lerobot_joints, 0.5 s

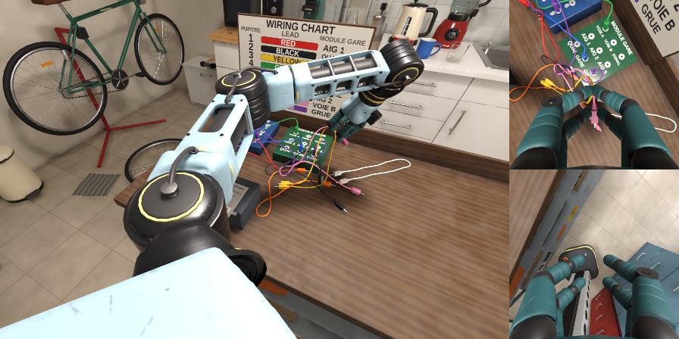R joints 116 72 -99 119 -75 99 -29, 396 -285 195, 0 0 -100, -23 -97 0, 25, tips 19 -20 131, 19 20 131, -19 20 131, -19 -20 131. L joints 91 60 -81 80 -112 109 24, 514 470 165, -5 38 -92, 99 17 2, 0, tips 19 3 131, 19 -9 131, -19 -10 131, -19 11 131. Torso joints 676. Base. Head 66 44. Camera 87 76 531, 29 66 -69, 92 -40 0
{"right_j1.pos": 116.1, "right_j2.pos": 72.1, "right_j3.pos": -99.5, "right_j4.pos": 119.2, "right_j5.pos": -75.5, "right_j6.pos": 99.4, "right_j7.pos": -29.1, "right_grip.pos": 22, "right_thumb_x.pos": 18.5, "right_thumb_y.pos": -20.4, "right_thumb_z.pos": 130.9, "right_index_x.pos": 18.6, "right_index_y.pos": 20.3, "right_index_z.pos": 130.7, "right_middle_x.pos": -18.6, "right_middle_y.pos": 20.4, "right_middle_z.pos": 130.9, "right_ring_x.pos": -18.6, "right_ring_y.pos": -20.4, "right_ring_z.pos": 130.9, "left_j1.pos": 91.0, "left_j2.pos": 60.5, "left_j3.pos": -81.4, "left_j4.pos": 80.1, "left_j5.pos": -112.2, "left_j6.pos": 108.6, "left_j7.pos": 24.2, "left_grip.pos": 0, "left_thumb_x.pos": 18.6, "left_thumb_y.pos": 3.0, "left_thumb_z.pos": 130.9, "left_index_x.pos": 18.6, "left_index_y.pos": -8.5, "left_index_z.pos": 130.7, "left_middle_x.pos": -18.6, "left_middle_y.pos": -10.2, "left_middle_z.pos": 130.8, "left_ring_x.pos": -18.6, "left_ring_y.pos": 11.3, "left_ring_z.pos": 130.7, "t1.pos": 676.0, "forward.pos": 0.0, "left.pos": 0.0, "turn_left.pos": 0.0, "pan.pos": 66.2, "tilt.pos": 43.5}

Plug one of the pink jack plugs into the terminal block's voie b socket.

{"right_j1.pos": 116.1, "right_j2.pos": 71.9, "right_j3.pos": -99.5, "right_j4.pos": 119.1, "right_j5.pos": -75.5, "right_j6.pos": 99.3, "right_j7.pos": -29.1, "right_grip.pos": 22, "right_thumb_x.pos": 18.5, "right_thumb_y.pos": -20.9, "right_thumb_z.pos": 130.7, "right_index_x.pos": 18.6, "right_index_y.pos": 21.0, "right_index_z.pos": 130.5, "right_middle_x.pos": -18.6, "right_middle_y.pos": 20.8, "right_middle_z.pos": 130.8, "right_ring_x.pos": -18.6, "right_ring_y.pos": -20.9, "right_ring_z.pos": 130.8, "left_j1.pos": 89.2, "left_j2.pos": 79.2, "left_j3.pos": -85.6, "left_j4.pos": 94.2, "left_j5.pos": -129.3, "left_j6.pos": 80.3, "left_j7.pos": -16.0, "left_grip.pos": 0, "left_thumb_x.pos": 18.5, "left_thumb_y.pos": -21.9, "left_thumb_z.pos": 114.2, "left_index_x.pos": 18.6, "left_index_y.pos": 27.0, "left_index_z.pos": 105.1, "left_middle_x.pos": -18.6, "left_middle_y.pos": 24.5, "left_middle_z.pos": 106.4, "left_ring_x.pos": -18.6, "left_ring_y.pos": -23.4, "left_ring_z.pos": 107.3, "t1.pos": 676.0, "forward.pos": -0.1, "left.pos": 0.0, "turn_left.pos": 0.0, "pan.pos": 66.1, "tilt.pos": 43.5}
